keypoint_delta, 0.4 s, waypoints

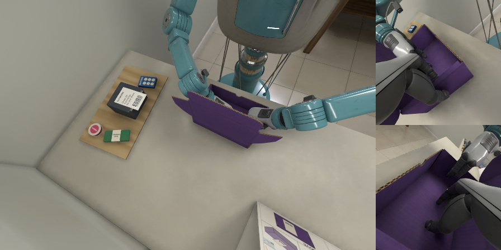R 71 640 287, 3 100 6, 87 0 -50, 28, tips 16 17 124, 15 76 125, 6 44 73. L 194 615 234, 10 99 -4, 86 -10 -50, 9, tips 15 -28 124, 16 -59 125, 6 -44 68. Base. Camera 657, -10 93 37, 99 10 0

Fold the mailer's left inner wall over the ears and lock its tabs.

R499511501493499505501501500t499497501i499503501m500500500 L501504499493500505508499496t501493499i501504499m500501501 B500500500
